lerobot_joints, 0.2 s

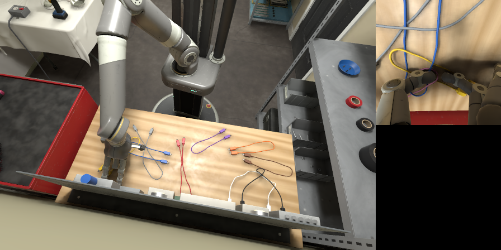R joints 43 32 44 107 -57 60 -2, 590 -117 856, 7 -16 -98, 99 14 4, 13, tips 0 -19 157, 30 125 157, 0 17 160, -30 125 157. Torso joints 645. Base. Camera 760 216 1666, -45 -11 -89, -30 95 3
{"j1.pos": 42.9, "j2.pos": 32.2, "j3.pos": 44.0, "j4.pos": 107.2, "j5.pos": -57.0, "j6.pos": 60.1, "j7.pos": -1.7, "grip.pos": 8, "thumb_x.pos": 0.0, "thumb_y.pos": -19.0, "thumb_z.pos": 157.1, "index_x.pos": 30.3, "index_y.pos": 124.8, "index_z.pos": 156.7, "middle_x.pos": 0.0, "middle_y.pos": 17.0, "middle_z.pos": 160.0, "ring_x.pos": -30.3, "ring_y.pos": 125.0, "ring_z.pos": 156.5, "t1.pos": 644.9, "forward.pos": 0.0, "left.pos": 0.0, "turn_left.pos": 0.0}

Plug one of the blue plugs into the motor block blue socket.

{"j1.pos": 42.9, "j2.pos": 32.3, "j3.pos": 44.0, "j4.pos": 107.3, "j5.pos": -57.1, "j6.pos": 59.7, "j7.pos": -1.4, "grip.pos": 3, "thumb_x.pos": 0.0, "thumb_y.pos": -15.0, "thumb_z.pos": 158.1, "index_x.pos": 30.3, "index_y.pos": 124.8, "index_z.pos": 156.6, "middle_x.pos": 0.0, "middle_y.pos": 12.0, "middle_z.pos": 160.0, "ring_x.pos": -30.3, "ring_y.pos": 124.8, "ring_z.pos": 156.3, "t1.pos": 644.7, "forward.pos": 0.0, "left.pos": 0.0, "turn_left.pos": 0.0}
